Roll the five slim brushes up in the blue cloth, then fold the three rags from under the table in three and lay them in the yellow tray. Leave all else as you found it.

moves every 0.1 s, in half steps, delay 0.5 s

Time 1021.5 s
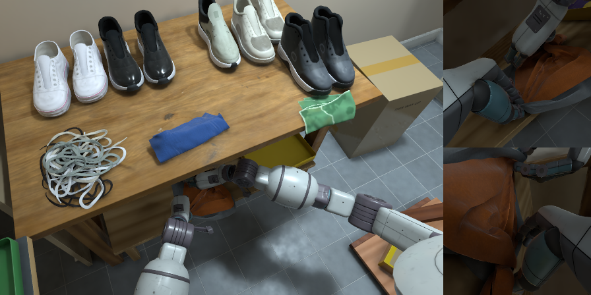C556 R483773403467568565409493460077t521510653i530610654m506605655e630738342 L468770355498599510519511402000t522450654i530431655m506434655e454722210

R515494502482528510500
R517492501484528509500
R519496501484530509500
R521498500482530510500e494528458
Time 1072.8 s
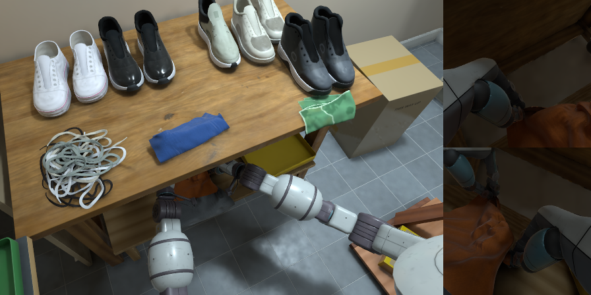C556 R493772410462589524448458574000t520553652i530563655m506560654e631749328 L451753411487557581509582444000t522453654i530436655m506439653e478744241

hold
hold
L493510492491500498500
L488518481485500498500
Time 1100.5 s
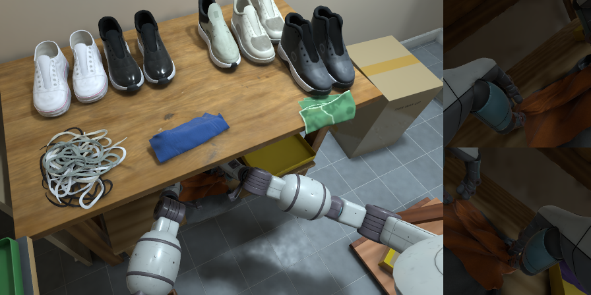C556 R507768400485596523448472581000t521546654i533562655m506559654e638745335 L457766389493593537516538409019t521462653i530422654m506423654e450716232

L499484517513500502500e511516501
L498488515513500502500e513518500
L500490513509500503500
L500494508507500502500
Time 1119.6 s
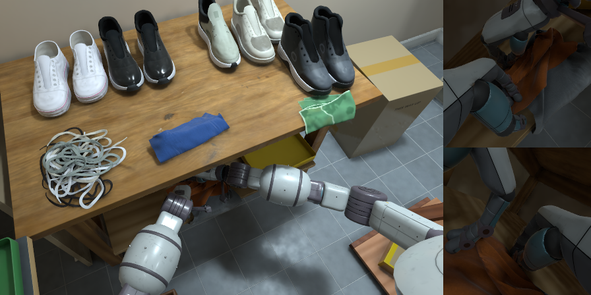C556 R470772399454587520421450535000t521556652i529567655m506562654e625732347 L470772363501599490515490402028t521467653i530418655m506418654e440698233

R493502511
R491502511 Li501499499
R491502511
R490502509
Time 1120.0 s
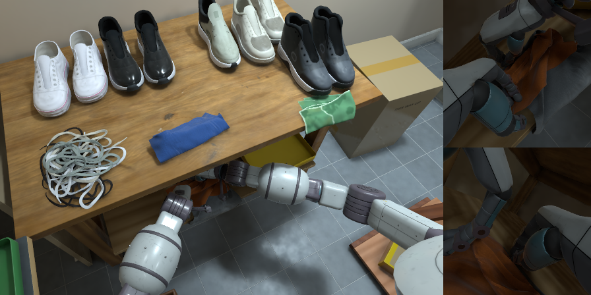C556 R468772401454587520421450535000t521556652i529567655m506562654e623731348 L470772363501599490515490402028t521467653i530418655m506418654e440698233

R493502506
hold
Li499500501
Rt502512495i500490496m500497498
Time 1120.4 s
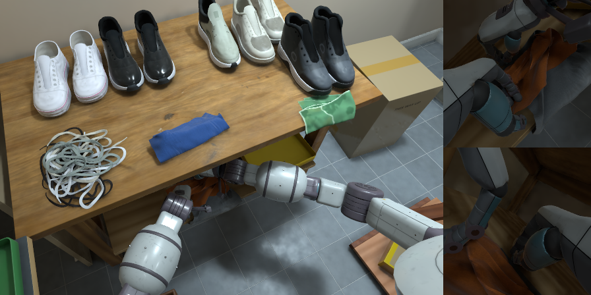C556 R467773403454587520421450535000t521556652i529567655m506562654e621729349 L470772363501599490515490402029t521467653i530417654m506418654e440698233

Rt501506497i501494497m500499499
Rt501501499i501498499m499501500
Rt500498500i501499500m499501501
Ri500499500
R502498499t500499500e507494508
R503492497t501508497i499493498m501497499e509494510
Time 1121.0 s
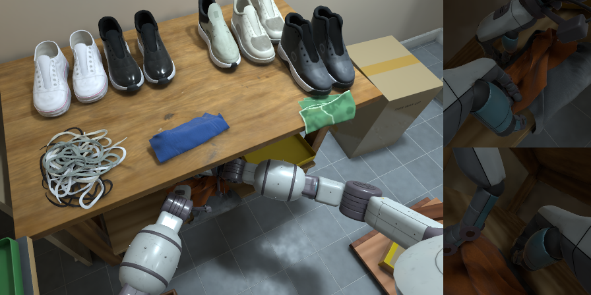C556 R466773404454587520421450535000t521555652i530567655m506563654e620728349 L470772363501599490514490402029t521467653i530418655m506418654e440698233

R505486496t502517493i499487495m501494497e512498505
R507480494t502512495i499491497m501496498e513500502
R512484490t501504498i500497498m500499499e516504499
R512490486t500498500i500501500m500501500e518508497
R514498483t500498500i500501500e519512492
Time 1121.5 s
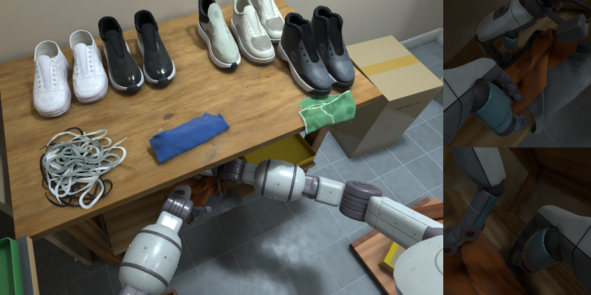C556 R466772404454587520421450535000t521553652i531568655m505564654e621728350 L470772363501599490514490402028t521467653i530418655m506418654e440698233

R512502484e517514493
R511510486e512512492
R506516492e508510491
R503516497e502506493
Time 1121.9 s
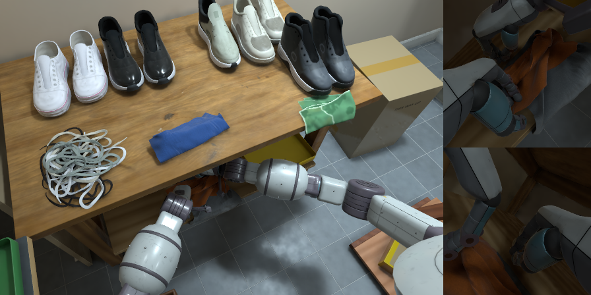C556 R468769402454587520421450535000t521554651i531567654m506563654e624729350 L470772363501599490514490402028t521467653i530418655m506418654e440698233

R501512498t500501500i500499500e501504496
R500510500t500506499i500496499m500498500e499502498 Li501500500
R500510500t502515495i499490496m501495498e499502498
R500508500t503523491i499484493m501492496e499502498
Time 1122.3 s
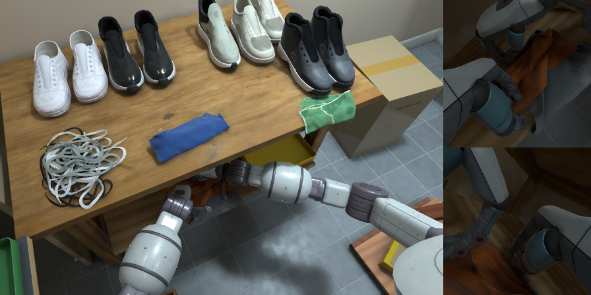C556 R470769399454587520421450535000t521552651i531568655m506563654e626731349 L470772363501599490514490402028t521467653i530418655m506418654e440698233

R500508500t503522491m501493496e499502498
Re498502499
R498506501i497485494 Li499500500
Rt503520492
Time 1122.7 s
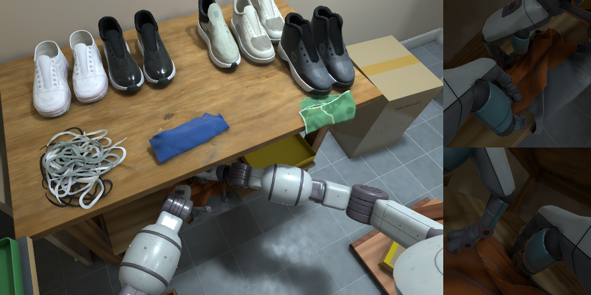C556 R471772398454587520421450535000t521553651i531567655m505563654e626732348 L470772363501599490514490402028t521467653i530418655m506418654e440698233

hold
L500502500
R495506506i497484493
R493506511
R491506513
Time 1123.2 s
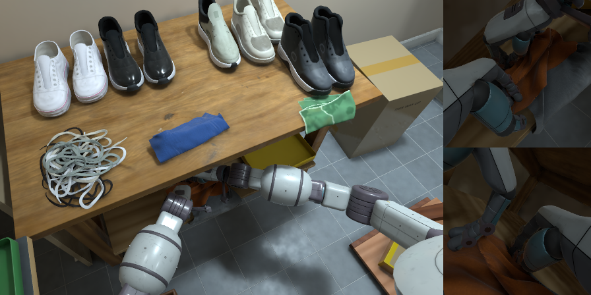C556 R471773398454587520421450535000t521558651i532567655m506563654e626732347 L470772363501599490514490402028t521467653i530418655m506418654e440698233

R491506511
R491506511
R493506511
R493506512
R492506515 Li501500500
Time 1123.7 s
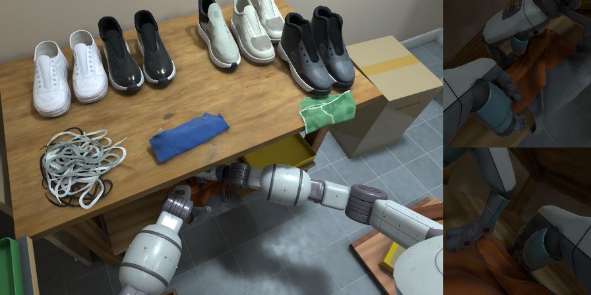C556 R470773399454587520421450535000t521558651i532567655m506563654e625732348 L470772362501599490515490402028t521467653i530418655m506418654e440698233

R491506513
R493506511
R496506507
R497506505
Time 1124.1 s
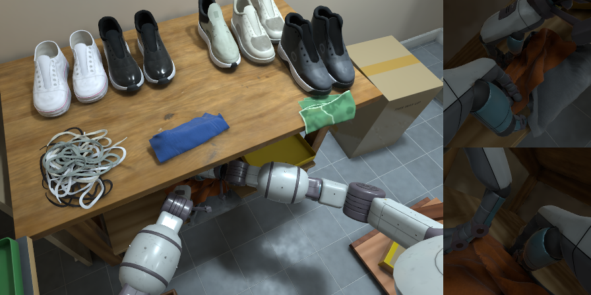C556 R468773401454587520421450535000t521558651i531567655m506563654e623730349 L470772362501599490515490402029t521467653i529418655m506418654e440698233

hold
Li499501500
hold
hold
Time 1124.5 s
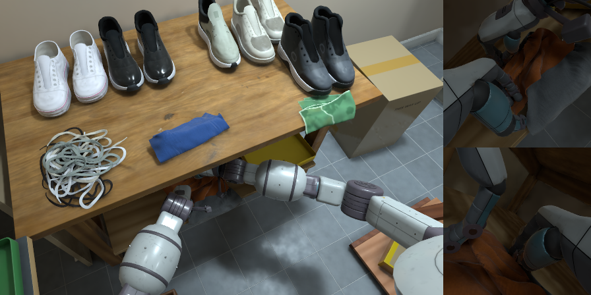C556 R467773404454587520421450535000t521558651i531567655m506563654e621728350 L470772362501599490515490402029t521467653i530417655m506418654e440698233

hold
hold
hold
L499500498
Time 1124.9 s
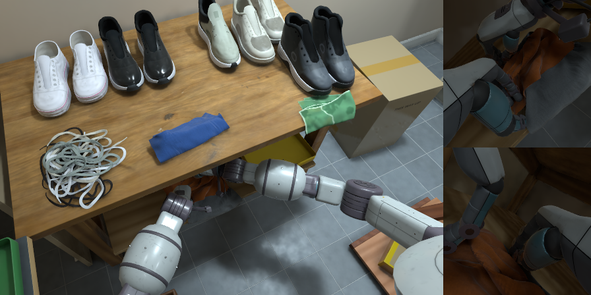C556 R467773404454587520421450535000t521558651i531567655m506563654e620728350 L470773362501599490515490402029t521467653i530417655m506418654e440698233

L497500490
L493502483
L492502479e492486481
Rt504520491 L491502478
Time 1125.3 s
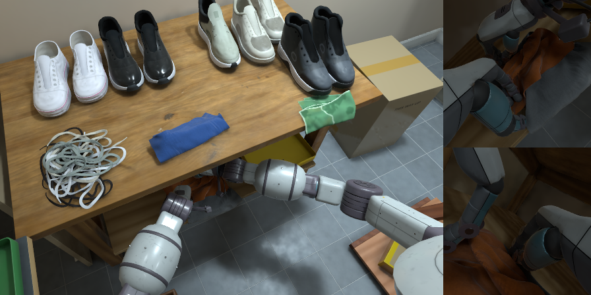C556 R467773404454587520421450535000t521558651i531567655m506563654e620728350 L470773362501599490515490402028t521467653i529418655m506418654e440698233

L493500477
L497502476
L494502475
L497502476
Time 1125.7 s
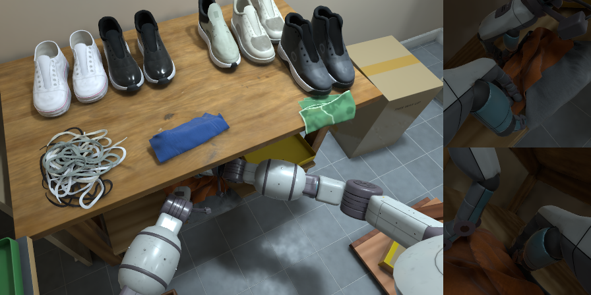C556 R467773404454587520421450535000t521558651i531567655m506563654e620728350 L469773361501599490514490402028t521467653i529418655m506418654e440698231

L499502477
L501502481
L501500483
L503500482
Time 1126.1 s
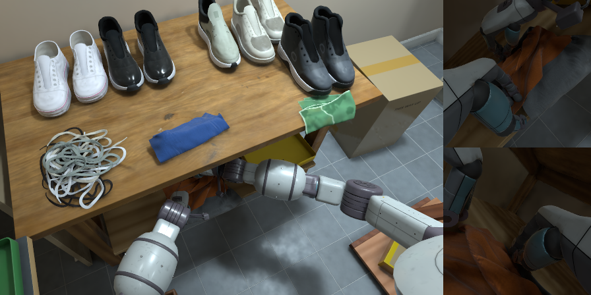C556 R467773404454587520421450535000t521558651i531567655m506563654e620728350 L468772355501599490515490402028t521467653i529418655m506418654e438695225

hold
L499502496
hold
hold
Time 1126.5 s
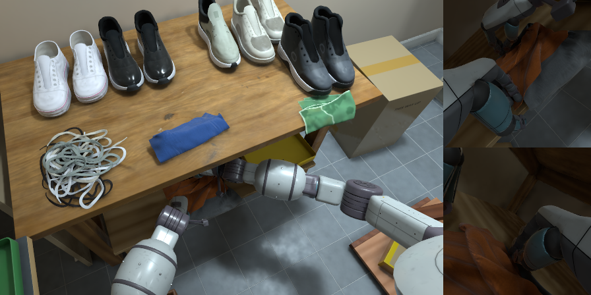C556 R467773404454587520421450535000t521558651i531567655m506563654e620728350 L467773351501599490515490402028t521467653i529418655m506418654e437694222

hold
hold
L500492500
L501482504
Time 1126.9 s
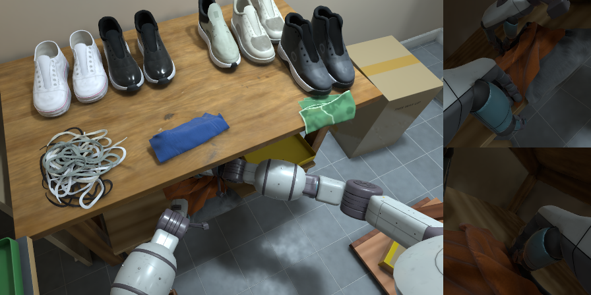C556 R467773404454587520421450535000t521558651i531567655m506563654e620728350 L467772349501599490514490402028t521467653i529418655m506418654e437693220

L504476520
L506478536
L514494548
L516508547
L514516533e509514537
L510518520
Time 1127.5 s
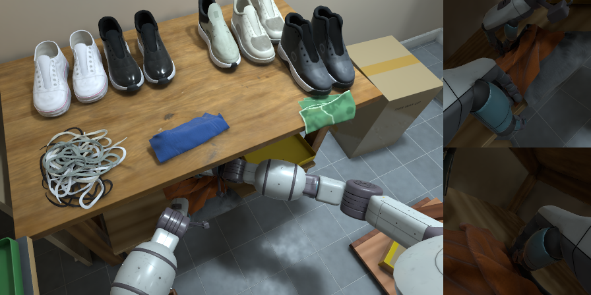C556 R467773404454587520421450535000t521558651i531567655m506563654e621728350 L468770349501599490514490402028t521467653i529418655m506418654e437693220

L505516509
L501514502
hold
hold
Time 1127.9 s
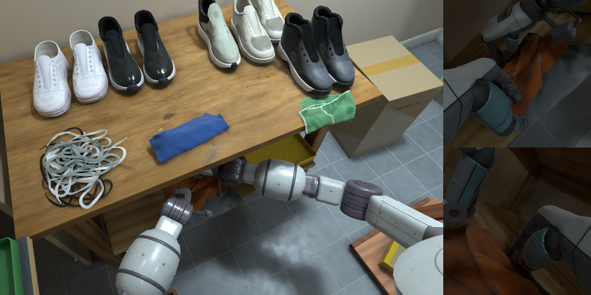C556 R467773404454587520421450535000t521558651i531567655m506563654e620728350 L471770359501599489514489402028t521467653i529418655m506418654e439696230

L500502500
hold
hold
hold
